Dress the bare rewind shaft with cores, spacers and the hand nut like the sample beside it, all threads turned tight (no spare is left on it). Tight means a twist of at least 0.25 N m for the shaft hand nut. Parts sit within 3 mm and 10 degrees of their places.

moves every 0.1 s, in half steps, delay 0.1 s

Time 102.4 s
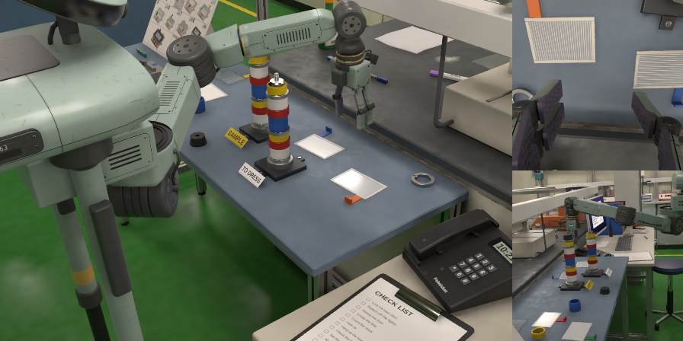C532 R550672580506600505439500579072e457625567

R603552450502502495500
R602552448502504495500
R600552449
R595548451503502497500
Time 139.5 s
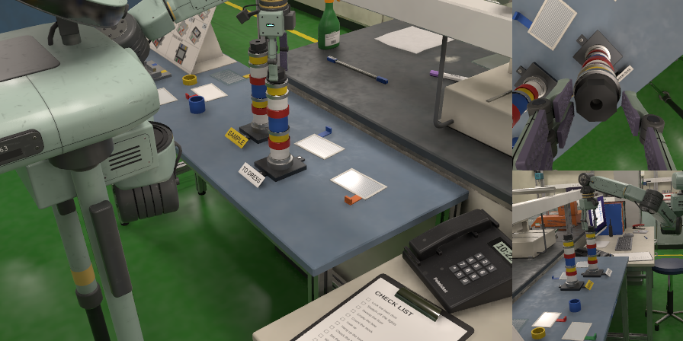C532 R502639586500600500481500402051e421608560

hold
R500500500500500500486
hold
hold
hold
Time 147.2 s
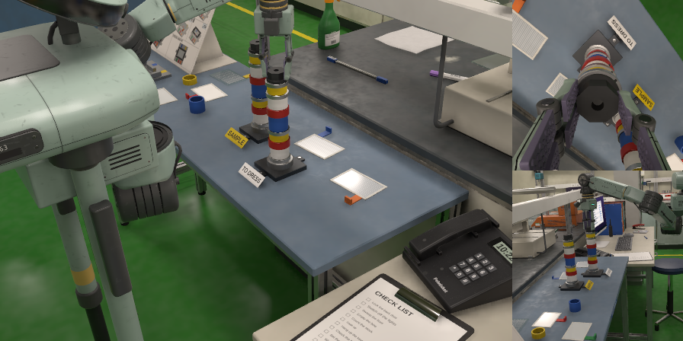C532 R502640586500600500402500521040e421609561

R500500500500578500500
R500500500500594500500
R500500500500596500500
R500500500500600500500e501508504
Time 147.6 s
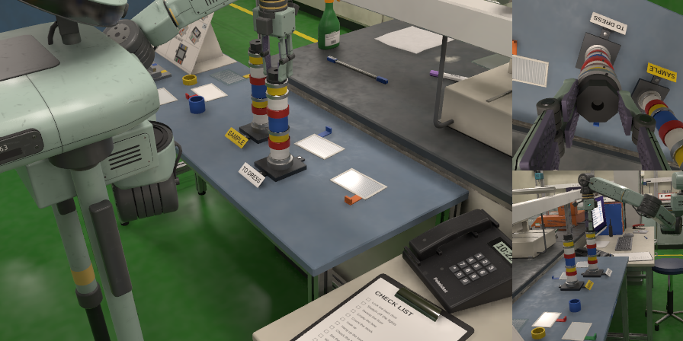C532 R502640586500600500427500568040e422613563

R500500500500600500500
R500500500500600500500e499496498
R500500500500600500500e499494496
R500500500500598500500
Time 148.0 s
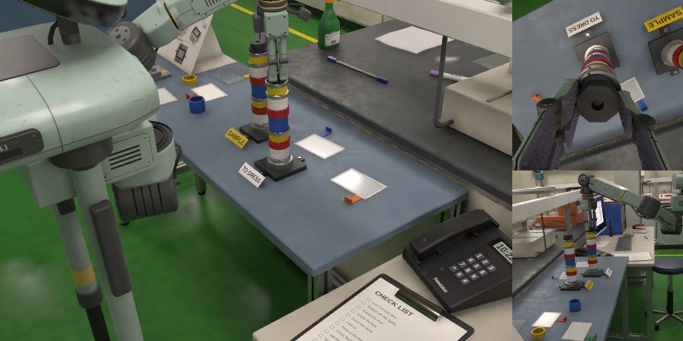C532 R502640586500600500493500600040e422614564

R500500500500598500500e500500500
R499500498500600500500
R499500498500598500500e499494498
R499500498500600500500e499494496
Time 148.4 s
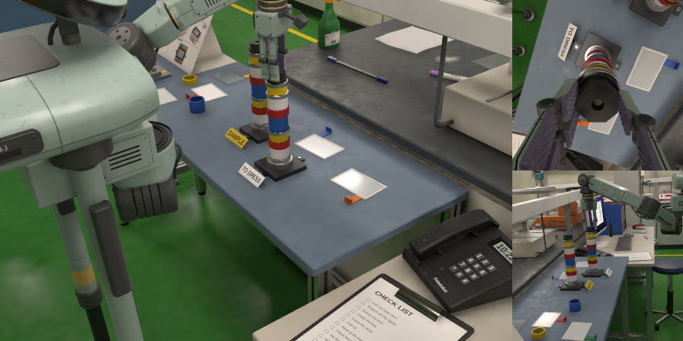C532 R502640586500600500562500579040e422615564

R499500498500598500500
R499500498500598500500e500500500
R499500498502598499500
R499500498502592499500e500498500
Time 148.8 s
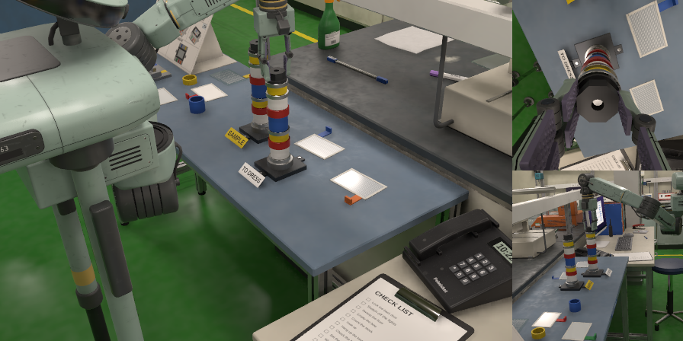C532 R502640586500600500599500517040e422615564

R499500498500582500500e496490495
R499500498500570500500
R499500498500558500500
R499500498500544500500
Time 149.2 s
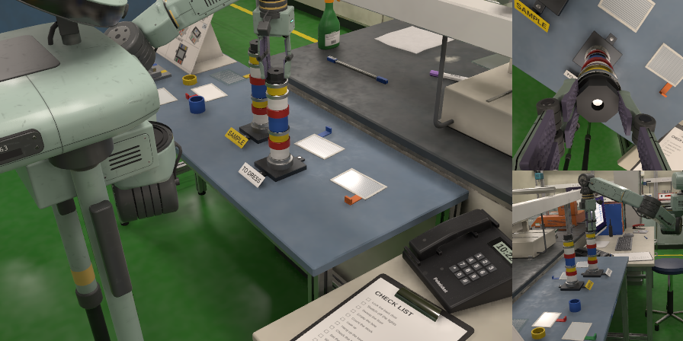C532 R502640586500600500591500458040e422615564

R499500498500530500500
R499498498500518500500
hold
hold
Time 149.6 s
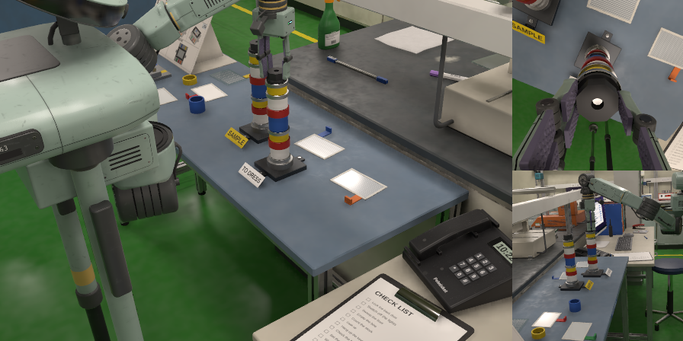C532 R502640586500600500585500448040e422616564

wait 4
R500496500500506500519
hold
R500498500
hold
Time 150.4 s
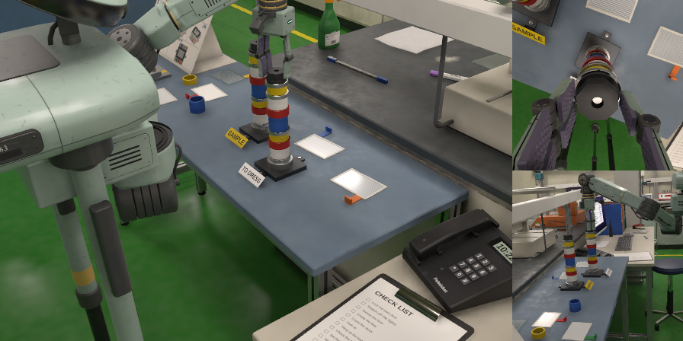C532 R502639586500600500584500446050e423616564

hold
hold
R500490500500500500512
R500472500
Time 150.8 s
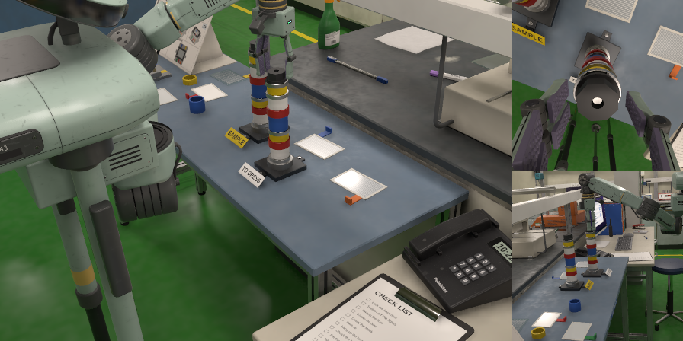C532 R502639586500600500584500445060e423616564

R501460491
R504460477
R509470456
R511484434
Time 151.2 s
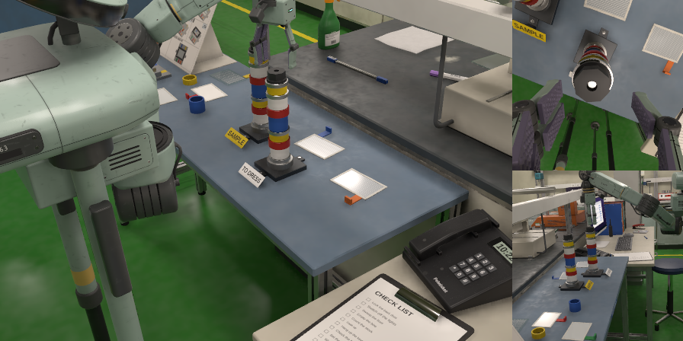C532 R503631583501600500584500446072e424612563

R514494418e496482491
R515498415e498480490
R511500427
R509500445
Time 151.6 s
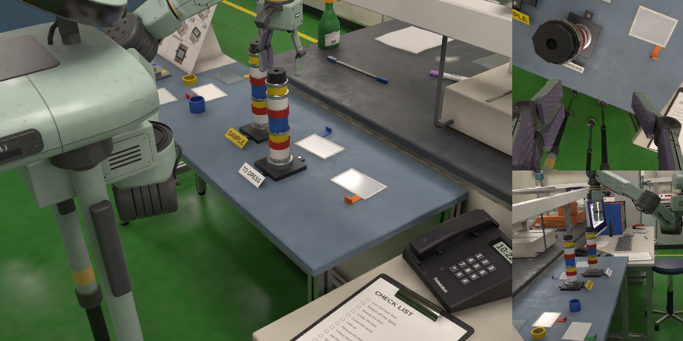C532 R506630564500600501584500445072e424608561

R505500468
R504500488498500501500
R501500497
hold
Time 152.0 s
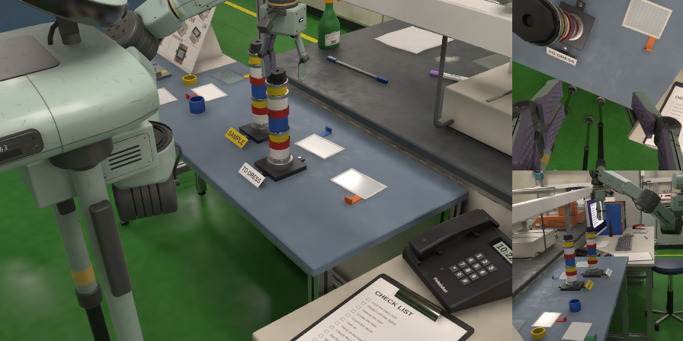C532 R507630560500600500584500446072e425607560

hold
hold
hold
R501502502
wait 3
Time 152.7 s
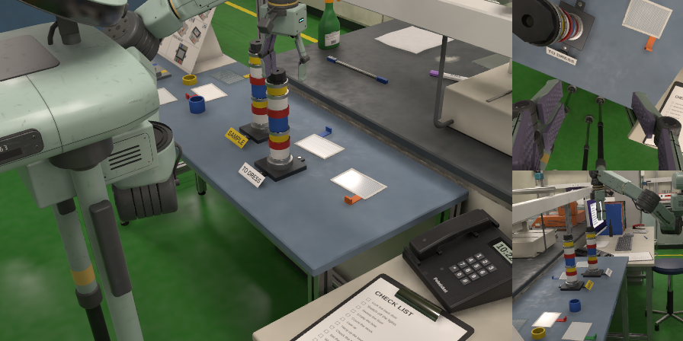C532 R507630560500600500584500446072e425607561

hold
hold
hold
hold
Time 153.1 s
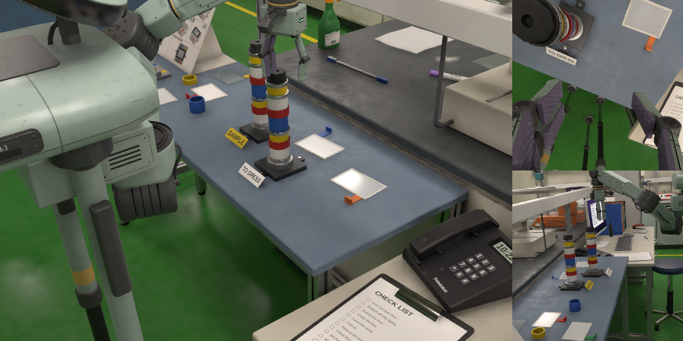C532 R507630560500600500584500446072e425607561

hold
hold
hold
hold
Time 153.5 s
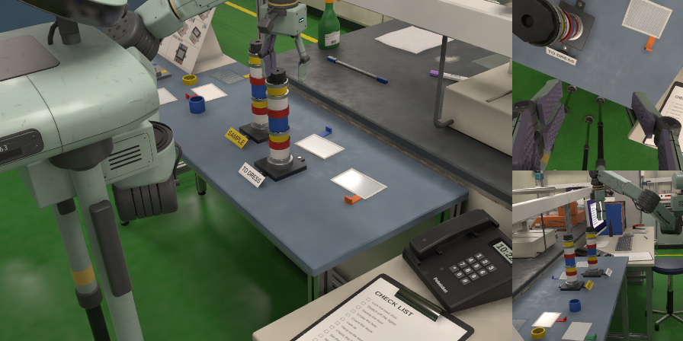C532 R507630560500600500584500446072e425607561

done
